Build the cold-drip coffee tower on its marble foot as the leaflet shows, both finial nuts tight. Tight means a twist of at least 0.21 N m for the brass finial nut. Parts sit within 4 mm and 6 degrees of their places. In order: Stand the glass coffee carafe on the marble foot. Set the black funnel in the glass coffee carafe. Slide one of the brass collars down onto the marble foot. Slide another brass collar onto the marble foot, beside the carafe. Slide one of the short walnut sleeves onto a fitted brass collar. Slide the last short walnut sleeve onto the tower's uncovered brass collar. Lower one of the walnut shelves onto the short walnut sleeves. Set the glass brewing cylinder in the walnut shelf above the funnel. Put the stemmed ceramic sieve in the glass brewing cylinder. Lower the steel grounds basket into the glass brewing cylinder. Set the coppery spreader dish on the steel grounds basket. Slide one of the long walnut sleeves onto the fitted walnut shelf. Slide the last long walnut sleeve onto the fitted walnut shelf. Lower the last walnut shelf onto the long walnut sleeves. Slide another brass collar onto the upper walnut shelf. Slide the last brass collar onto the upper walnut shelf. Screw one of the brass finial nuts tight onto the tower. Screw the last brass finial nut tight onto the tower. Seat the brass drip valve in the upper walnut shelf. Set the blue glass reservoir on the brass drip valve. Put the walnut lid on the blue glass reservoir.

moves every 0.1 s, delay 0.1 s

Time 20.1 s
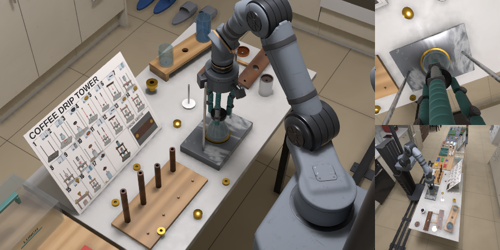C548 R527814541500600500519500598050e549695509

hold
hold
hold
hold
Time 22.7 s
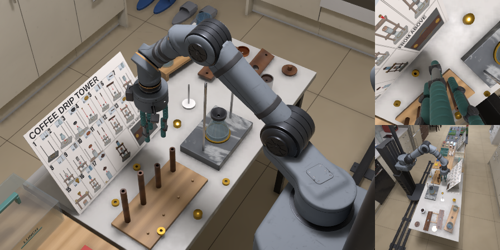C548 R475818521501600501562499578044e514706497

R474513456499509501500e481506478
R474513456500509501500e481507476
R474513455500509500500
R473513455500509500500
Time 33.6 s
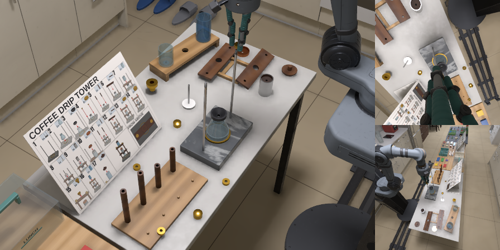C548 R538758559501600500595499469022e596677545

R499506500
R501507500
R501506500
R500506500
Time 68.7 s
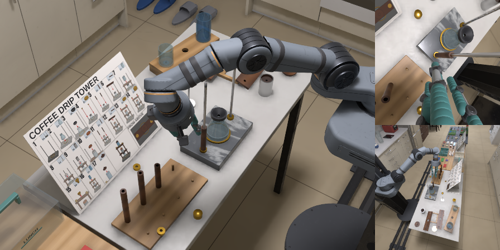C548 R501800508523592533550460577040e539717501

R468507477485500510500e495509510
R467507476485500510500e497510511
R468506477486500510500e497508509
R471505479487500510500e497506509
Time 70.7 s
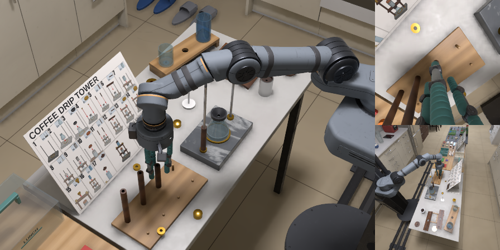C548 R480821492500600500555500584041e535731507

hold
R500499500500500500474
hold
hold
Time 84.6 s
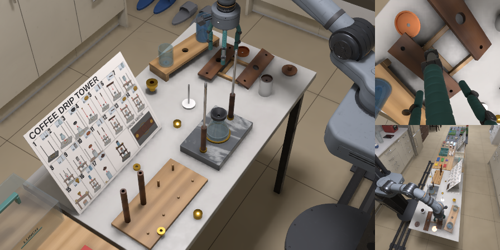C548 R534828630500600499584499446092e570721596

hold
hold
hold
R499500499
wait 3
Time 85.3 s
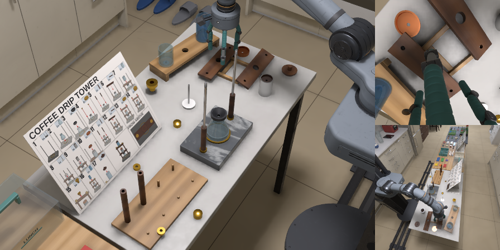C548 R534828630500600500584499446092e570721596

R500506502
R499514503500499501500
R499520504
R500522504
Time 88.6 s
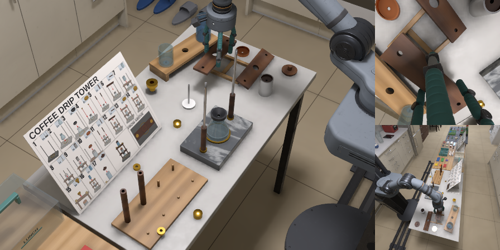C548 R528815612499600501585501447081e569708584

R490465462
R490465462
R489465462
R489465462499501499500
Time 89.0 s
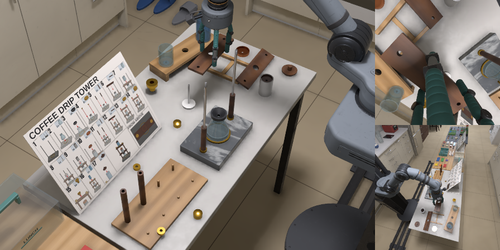C548 R524799596499600501585501447081e571697572

R489465463
R489465463
R489465463
R489465462
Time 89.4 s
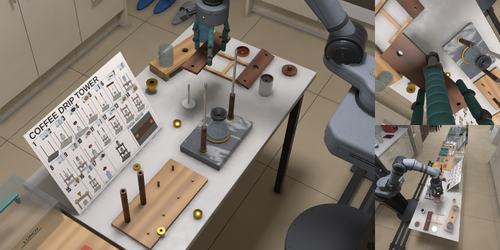C548 R519784580500600500584500446081e572691561

R489465462
R490465463
R490465464
R490468466500501500500
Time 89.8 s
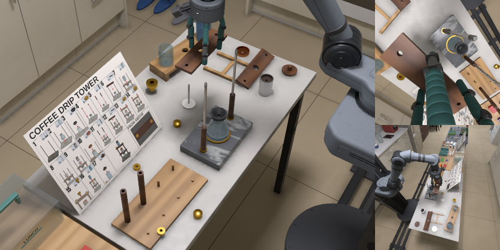C548 R514768563500600500584500446081e572687551

R491473470
R493481479
R496488488
R498495495
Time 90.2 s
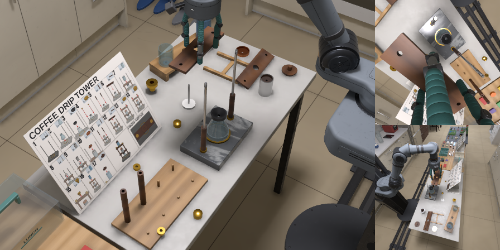C548 R511756551500600501583501445081e570686543

hold
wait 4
R500500501
hold
hold
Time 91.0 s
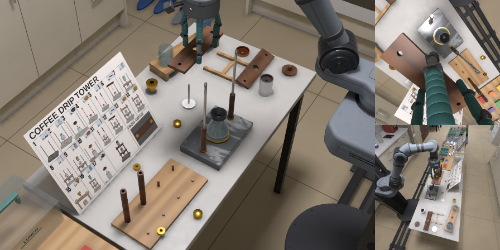C548 R510755550500600500584500445081e569687542

hold
R505500497
R512502494
R520503489
R527503485500500499500
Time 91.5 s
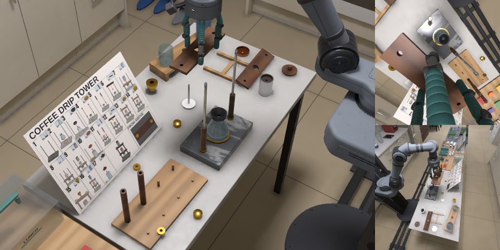C548 R513755548500600500584500445081e572685542

R530504483e528489498
R529504483
R523503488
R515503492
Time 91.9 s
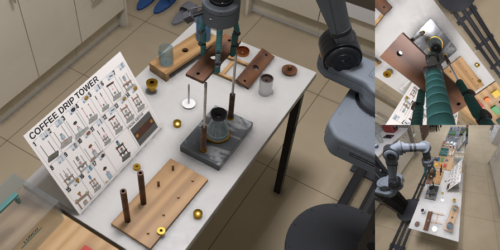C548 R525757542500600501584501445081e584680541

R506505496499500499500
R501506499
R500506500
R500506500
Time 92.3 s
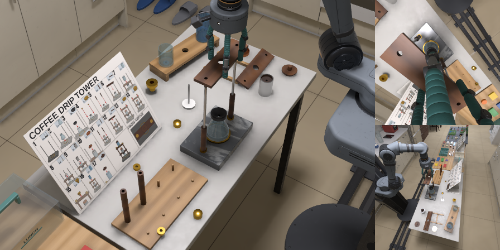C548 R528759539501600500584499445081e587679541

R500506500
R500507500
R500508500
R500507500
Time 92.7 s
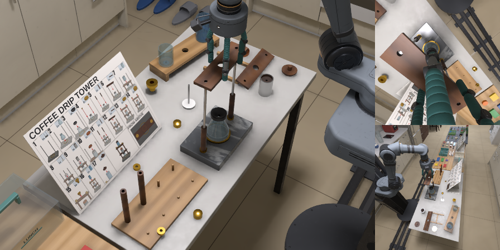C548 R528762539501600500584499445081e587679541

hold
R500501500
hold
hold
hold
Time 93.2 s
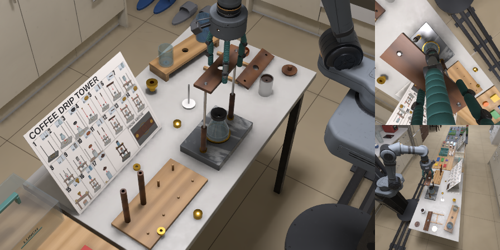C548 R528764539501600500584499445081e586679541

hold
R501502499
R501504499
R500504500
R500504500
hold
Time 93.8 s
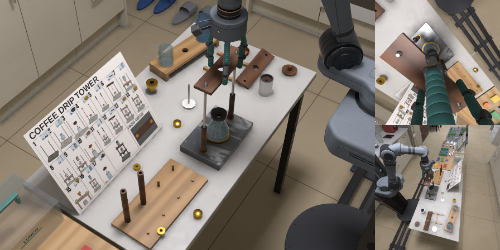C548 R529766539501600500584499445081e586679541

hold
hold
hold
R500506500
R500513500
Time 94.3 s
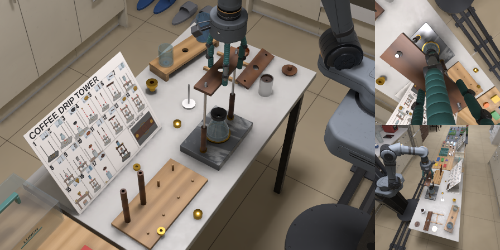C548 R529766539501600500584499445081e586680541

R500519500
R500523500
R500525500
R500525501
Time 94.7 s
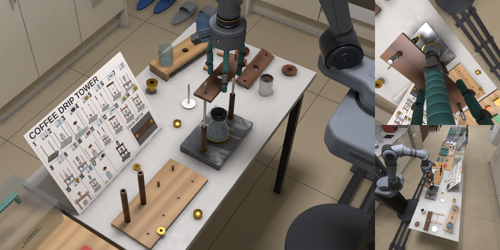C548 R529774539501600500584499445081e584680541

R500525500
R500525500
R500525500
R500525500
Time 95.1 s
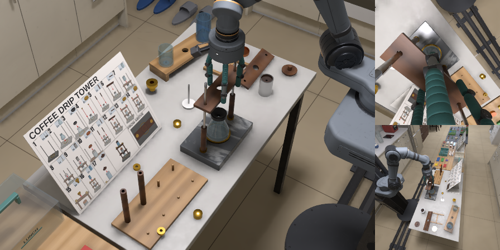C548 R529786539501600500584499445081e579682541

R500525500
R500525500
R500525501
R500523501
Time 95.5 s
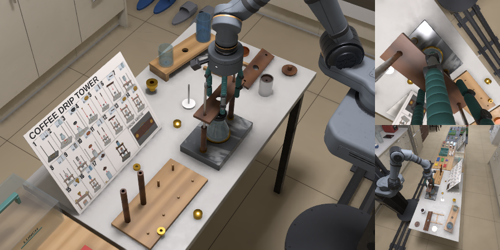C548 R529797539501600500584499445081e574685541

R500518500
R500513500
R501509500
R501508500
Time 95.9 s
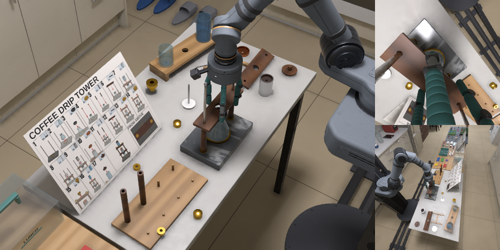C548 R529806539501600500584499445081e569689541

hold
hold
hold
R500502500500500499513
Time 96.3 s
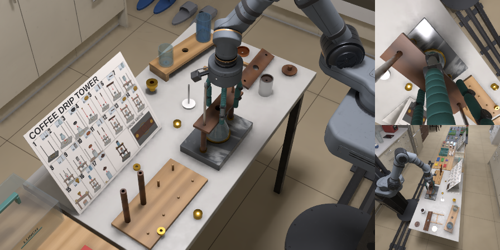C548 R529807539500600500584500445081e568689541

hold
hold
hold
hold
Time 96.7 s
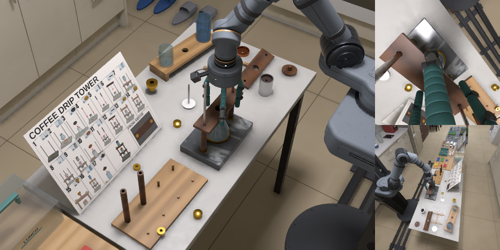C548 R529808539501600500584499445094e568690541

hold
hold
hold
R500494500
R499488501
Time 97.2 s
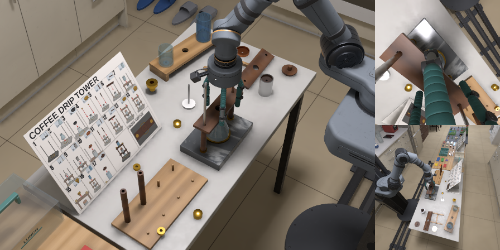C548 R529808539501600500584499445094e567690541

R494486504501500501500
R487489509502500502491
R475494516502500503500
R466499524503500504500
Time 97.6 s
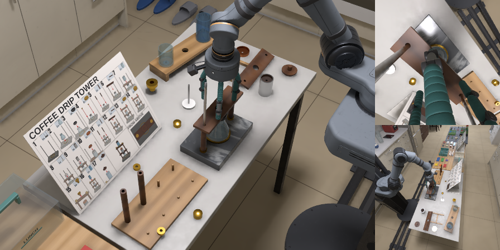C548 R525802542499600502584502445090e570688541

R463501532504500506500
R464501538504500507500
R470501544504500507500
R476502549505500507500
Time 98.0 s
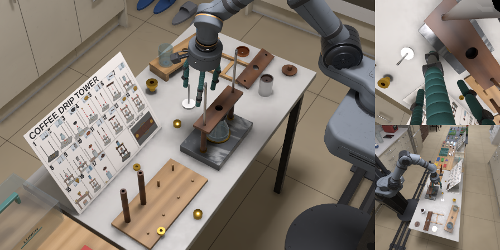C548 R509802556491599506583511446085e563692546

R479503551505500507500
R481503551505500507500
R482503552505500507500e501513526
R482503552504500508500
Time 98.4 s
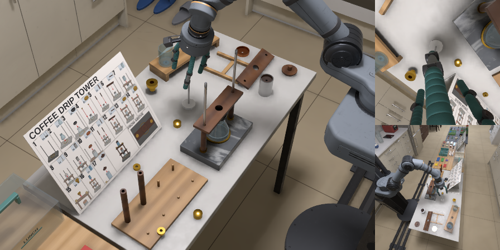C548 R500804578482598513582522447085e561697555

R483503552504500508500
R482503552505500507500
R481503550505500507500
R482503550504500507500
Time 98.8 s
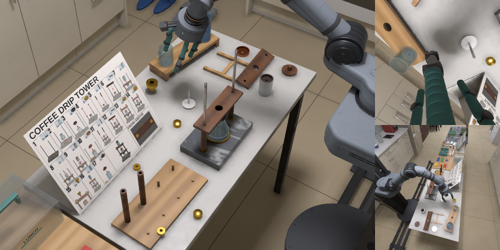C548 R492805600473594518579533449085e560704567

R485502548504500507500
R486502543504500506500
R489501530503500504500
R493501517502500503500
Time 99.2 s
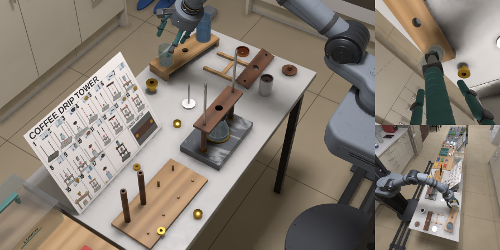C548 R486807620466591523576541450085e558713576

R497500508
R499499503
hold
hold
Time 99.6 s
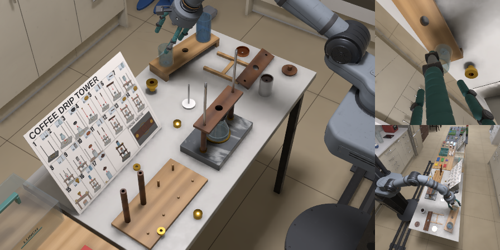C548 R485807623464590524575543451085e558715579

hold
hold
R498504502
R496508504
R493514506
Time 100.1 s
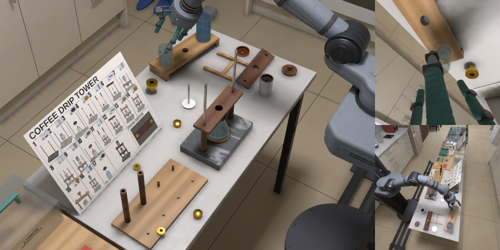C548 R484808623464590524575543451085e558716579

R491517508
R492518507501501501500
R493517506
R494516505
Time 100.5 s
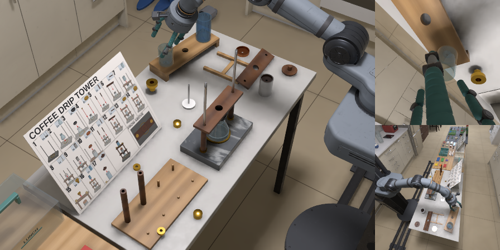C548 R481815626464590524575544450085e555723580

R493515505
R494513504500500500500
R496510503
hold
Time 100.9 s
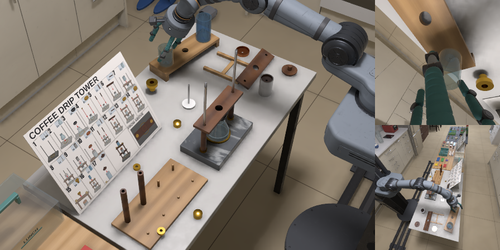C548 R478821628464590524575544450085e552731581

R499501500
R500500500
R500500500500500500477
hold
hold
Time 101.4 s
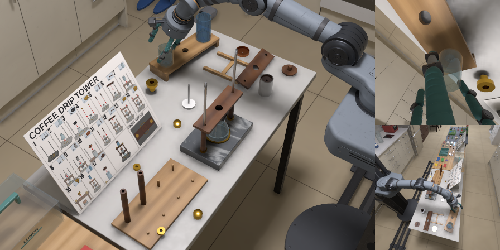C548 R478822628464590525575544450085e551732581

hold
hold
hold
hold
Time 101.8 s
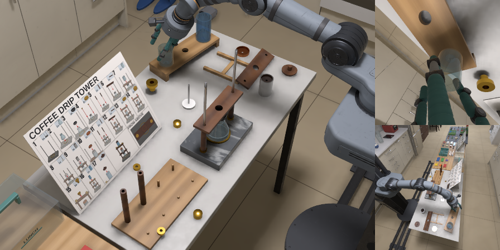C548 R478822628464590525575544450065e551732581

R500496501
R500492501
R500485500
R500481499
R500483499
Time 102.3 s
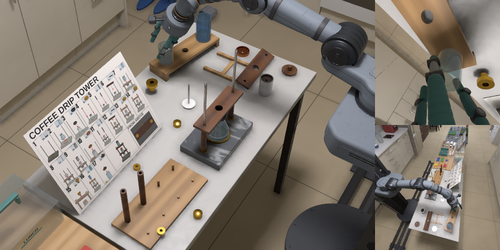C548 R478818628464590525575544450065e552730581

R500488500
hold
R500498500
hold
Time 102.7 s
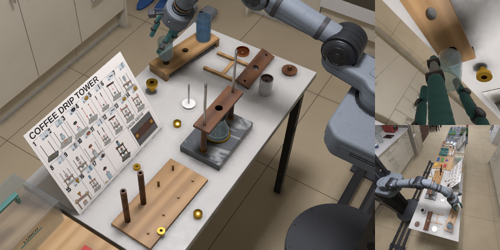C548 R478813628464590525575544450065e552727581

hold
hold
R501498496500496500500
R503497492500492500500
R506495486500487500500
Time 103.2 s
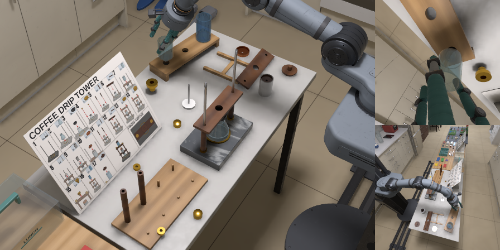C548 R478813627463590524576544452065e553727581

R509493481500483500500
R509492479500481500500
R509492478500481500500
R509493478499481500500
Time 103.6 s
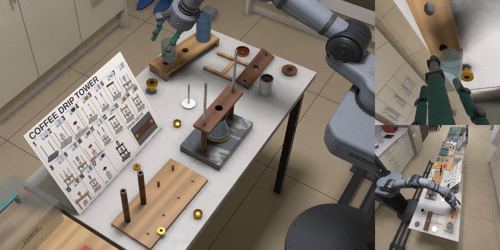C548 R481810620459590515585544471065e558720582

R509493478499481500500
R510493478499480500500
R510492478499480500500
R509492479499481500500
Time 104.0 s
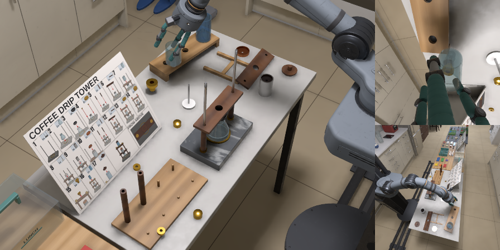C548 R485807611456590503590544496065e564715582

R509493478499481499500
R510493478500481499500
R510493478500481500500e508500501
R510493478499480500500
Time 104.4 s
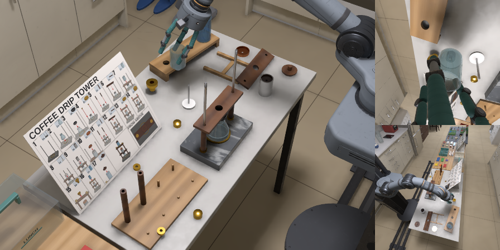C548 R489804602457590491587544522065e568713583

R510493479499480500500
R509492479499481500500
R509493478500481499500
R510493479500481500500
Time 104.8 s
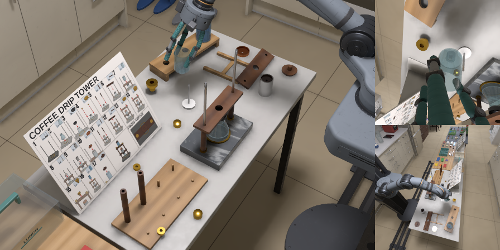C548 R493801592462590478577544546065e571713583

R510493479499481500500
R511493480500481499500
R510493479500481499500
R510493479500481500500
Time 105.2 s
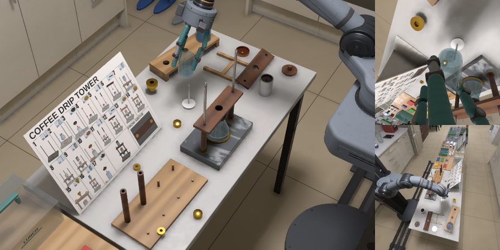C548 R498798583470590468560544567065e570711581

R510493479500481500500
R510493479500481499500
R510493479500481499500
R510493479499481500500
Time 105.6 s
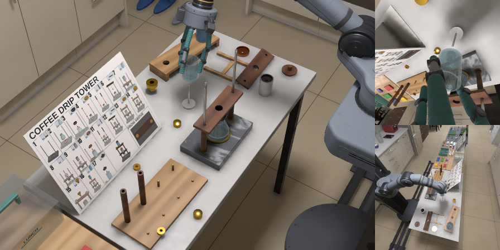C548 R502795574480590461539543581065e568711579

R511493480499481500500
R511493480500481499500
R510493479500481499500
R510493479500481499500
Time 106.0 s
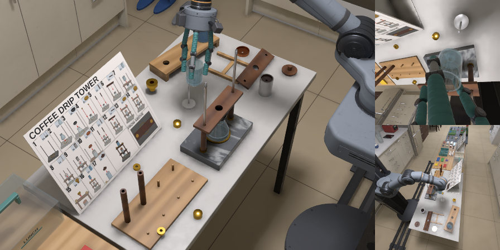C548 R507792565492590457514544589065e566710575

R510493480500481500500
R510493480500481500500
R511493480500481499500
R511493480500481499500
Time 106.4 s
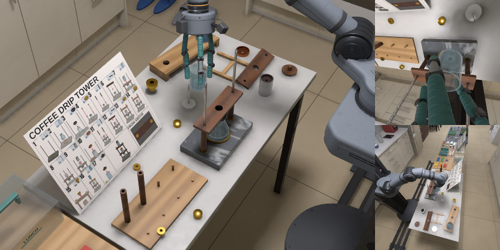C548 R511789556505590457488544589065e563709570

R510493480500481500500
R510493480500481500500
R511493480500481499500
R511493480500481499500
